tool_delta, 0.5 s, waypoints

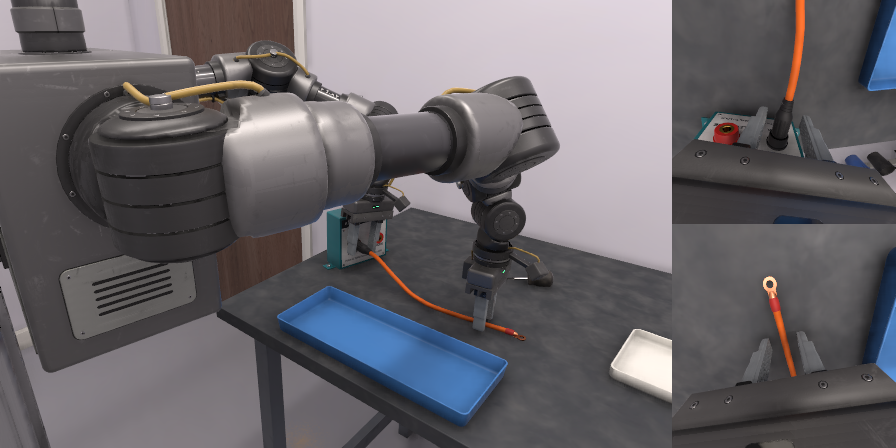R 273 502 759, 0 100 0, -57 0 -82, 36. L 55 455 973, -14 99 -3, -82 -13 -55, 46. Base. Camera 1378, 0 38 93, 100 1 0

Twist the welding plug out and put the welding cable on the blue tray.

R500500502500500500472 L500500501499499501460 B500500500
